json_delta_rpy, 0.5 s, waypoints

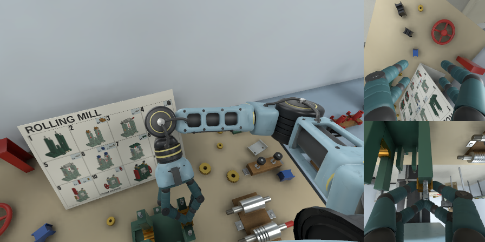R 209 -51 1031, -75 -4 -66, 4 -100 1, 20, tips 19 -17 130, 19 18 131, -19 5 126, -19 -5 126. L 332 400 1130, 0 0 -100, 87 50 0, 57, tips 18 37 131, 19 -36 131, -19 -37 131, -19 37 131. Base. Camera 126 -20 1486, 60 -17 -78, -28 -96 0

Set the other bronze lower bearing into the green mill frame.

{"right": {"position": {"x": 3.7, "y": 0.3, "z": -32.8}, "rotation": {"roll": -0.5, "pitch": 8.1, "yaw": 0.0}, "grip": 0.05, "thumb": {"thumb_x": -0.1, "thumb_y": 26.1, "thumb_z": -12.2}, "index": {"index_x": 0.0, "index_y": -41.9, "index_z": -27.9}, "middle": {"middle_x": 0.0, "middle_y": -24.8, "middle_z": -17.3}, "ring": {"ring_x": 0.0, "ring_y": 24.9, "ring_z": -17.3}}, "left": {"position": {"x": -0.2, "y": -0.1, "z": 0.1}, "grip": 0.52, "thumb": {"thumb_x": 0.0, "thumb_y": 0.6, "thumb_z": -0.1}, "index": {"index_x": 0.0, "index_y": -0.4, "index_z": 0.0}, "middle": {"middle_x": 0.0, "middle_y": -0.3, "middle_z": 0.0}, "ring": {"ring_x": 0.0, "ring_y": 0.3, "ring_z": 0.0}}, "base": {"forward": -0.2, "left": 0.0, "turn_left": 0.0}}
